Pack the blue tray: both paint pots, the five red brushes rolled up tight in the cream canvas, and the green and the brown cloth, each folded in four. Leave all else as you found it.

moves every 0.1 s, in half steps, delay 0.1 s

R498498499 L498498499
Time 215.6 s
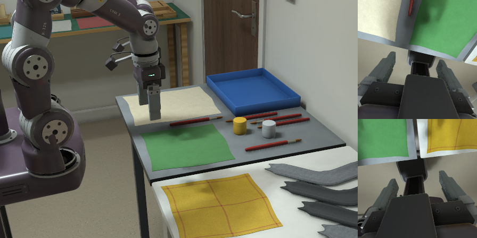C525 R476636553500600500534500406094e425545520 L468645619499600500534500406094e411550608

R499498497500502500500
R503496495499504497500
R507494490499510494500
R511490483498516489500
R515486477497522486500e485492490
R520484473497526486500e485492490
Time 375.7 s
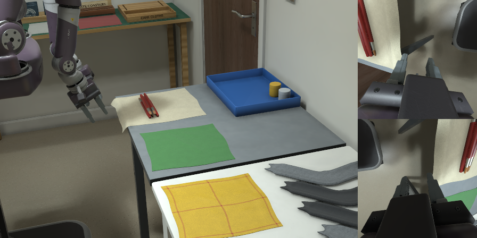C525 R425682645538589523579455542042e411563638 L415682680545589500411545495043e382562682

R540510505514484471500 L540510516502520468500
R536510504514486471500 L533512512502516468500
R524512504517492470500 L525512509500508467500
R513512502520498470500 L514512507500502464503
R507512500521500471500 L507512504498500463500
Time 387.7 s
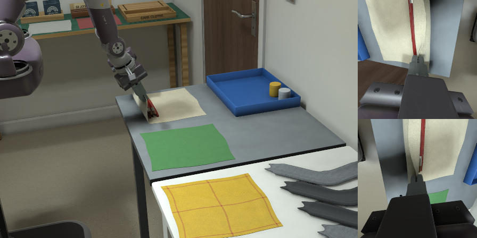C525 R464671652532593518581463546001e420553629 L452671693536593501407536497002e403553691

R514498504496504509500 L517498504501496510500
R512502503495504508500 L513502502499496509500
R514502504493504510500 L513504502500496512500
R517506504494506513500 L516506505500494514500
R522506507494508513500 L519506508500492514500
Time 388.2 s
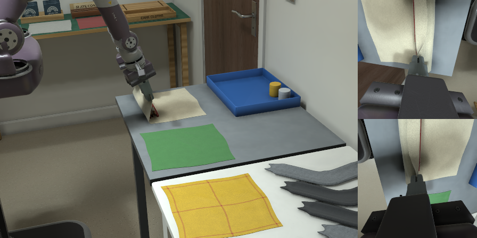C525 R468671654523596512586474544001e424556630 L456672694526597501404526494002e407555692

R523508508493508514500 L523508508499492516500
R523510508492508516500 L524512506500492519500
R524514506492510516500 L524516506498490518500
R523518505493510514500 L523518505497488515500
R522522507494510513500 L521520504498488513500
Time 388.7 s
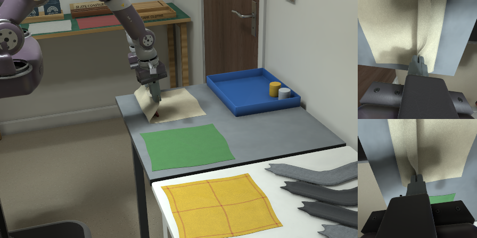C525 R474675656510599504592489539001e430564633 L463675696510599501402510485002e414564693

R520522506495512511500 L518522505500488512500
R517522504496512509500 L517522504498488511500
R512518503498508506500 L514518504497490508500
R508512503499506504500 L509512504499494504500
R503504502 L503506502
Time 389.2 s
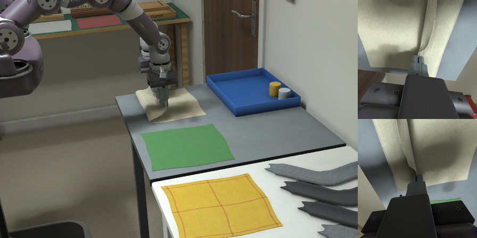C525 R479680657501600500595499531001e434574634 L468681697500600500403500476002e418574694

Re514500507 L500500500500498500500e518496502
R500498500500500500500
hold
hold
R496498499
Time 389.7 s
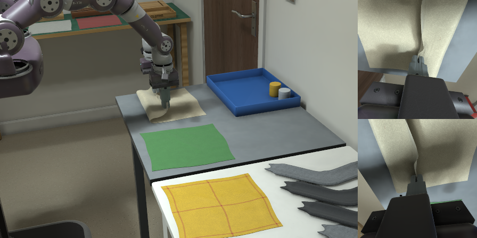C525 R480681657500600500596500530001e435574634 L468681698500600500403500475002e420573694

hold
hold
hold
hold
R498500499500502500500 L498500499
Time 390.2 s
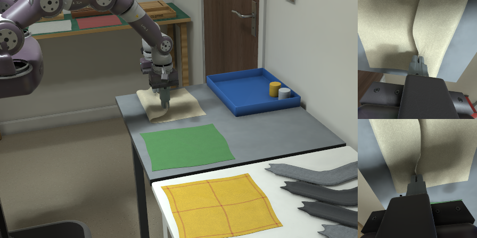C525 R480681657500600500596500530001e435574635 L468681698500600500403500475002e420573694

R498504499 L496502499
R496508499500502500500 L494506498
R496510499500502500500 L494508498499498502500
R496510499500504500500 L494508498
R497508498 L496508499500498500500
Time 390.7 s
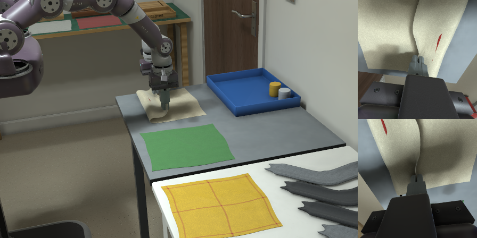C525 R479683657500600500596500528001e435576635 L467683697499600500403499474002e421574694

R494508498 L494510498
R492510497 L494510498
R492510497 L494508498
R494510498 L494508498
R496508499 L494508498
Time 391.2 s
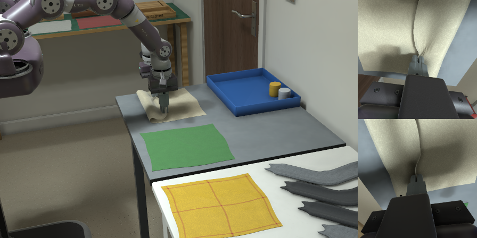C525 R478686657500600500596500527001e436577635 L466686697500600500404500473002e421575694

R497506498 L496506499
R498502499 L496504499
hold
L497498501
hold
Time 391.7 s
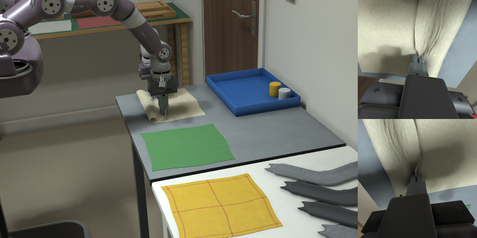C525 R478687657500600500596500527001e436578635 L466687697500600500404500473002e421576694

hold
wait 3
R500498500500500500510 L500498500500500500510
R502496501500500500509 L502498501500500500509
R504496501 L503498502
R504496501500500500505 L504496501500500500505
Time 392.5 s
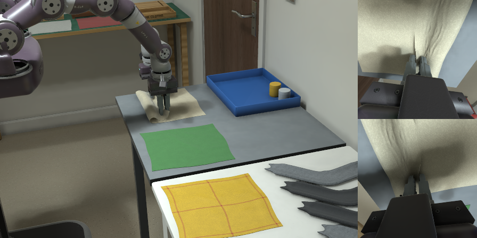C525 R479687657500600500596500527010e436578635 L467686697499600500404499473011e421576694

R503496499 L504496501
R502496501 L504496501
hold
hold
hold
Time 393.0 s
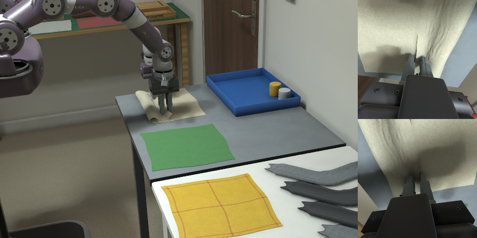C525 R480687657500600500596500527015e436579635 L468686697499600500404499473016e421577694

hold
hold
hold
hold
hold
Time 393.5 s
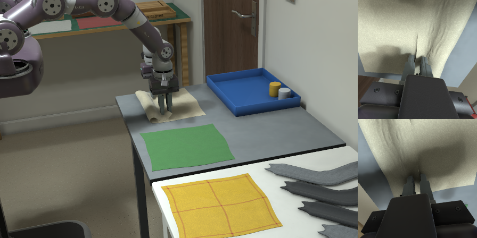C525 R480687657500600500596500527015e436579635 L468686697499600500404499473016e421577694

hold
R500496500500500500503 L500494500500500500503
R503492499500500500510 L502490501500500500510
R506486502 L503484502
R508480503500500500509 L506480502500500500508
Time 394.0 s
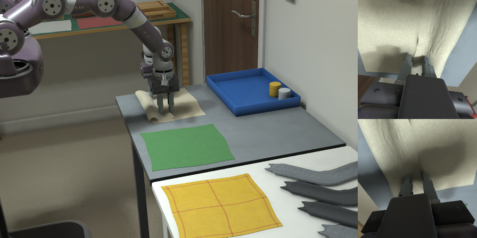C525 R480686657500600500596500527025e436578635 L468685698499600500404499473026e421576694

R508474503 L508476503
R508472503500500500507 L508472503500500500508
R504470501 L504470501
R500470500500500500507 L500470500501500498507
R496468499 L494470498
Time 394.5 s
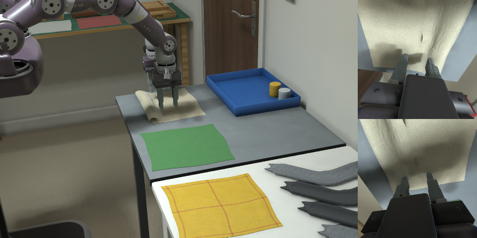C525 R482679658500600500596500527048e436574634 L470679698499600500404499473049e420572694

R492470497500500500506 L492468497500500500505
R492472497 L492472497
R492476497 L494476498
R494482498 L494482498
R496488499 L496488499
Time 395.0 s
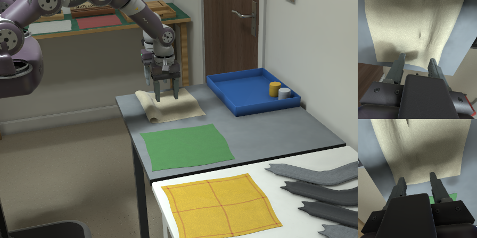C525 R481673658500600500596500527054e434569634 L469672698500600500404500473054e418566694

R496494499 L496494499
L497496501500500500503
hold
L498498499
hold
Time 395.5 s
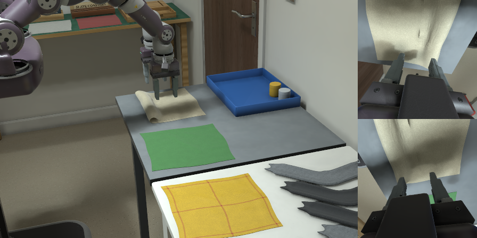C525 R481672658500600500596500527054e434568634 L469671698499600500404499473057e418565694

hold
hold
hold
R496498499 L496498499 B501500500
R492498497 L492498497 B503500500
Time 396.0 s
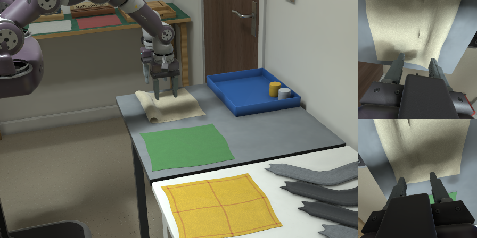C525 R481672658500600500596500527054e434568634 L469671698499600500404499473057e418565694

R491498496 L489498498 B504500500
R491498496 L488498497 B505500500
R486498496 L485498497 B506500500
R482496495 L483498496 B508500500
R480498494 L482498495 B509500500
